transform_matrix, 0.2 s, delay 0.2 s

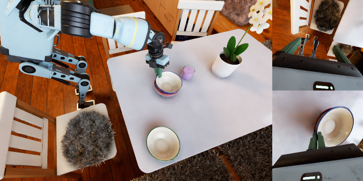R 574 -557 820, 14 -24 -96, 48 -83 28, 5. L 427 -72 1055, 0 0 -100, 0 -100 0, 110. Camera 304 -981 1391, 18 53 -83, 95 -32 0
right matrix: 0.866 0.479 0.142 0.574 0.499 -0.834 -0.236 -0.557 0.006 0.275 -0.961 0.820; gripper: 0.005
left matrix: 1.000 0.002 0.000 0.427 0.002 -1.000 0.000 -0.072 0.000 0.000 -1.000 1.055; gripper: 0.110

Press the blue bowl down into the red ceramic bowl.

right matrix: 0.866 0.477 0.147 0.573 0.499 -0.831 -0.247 -0.557 0.004 0.287 -0.958 0.811; gripper: 0.000
left matrix: 1.000 0.002 0.000 0.426 0.002 -1.000 -0.001 -0.071 0.000 0.001 -1.000 1.056
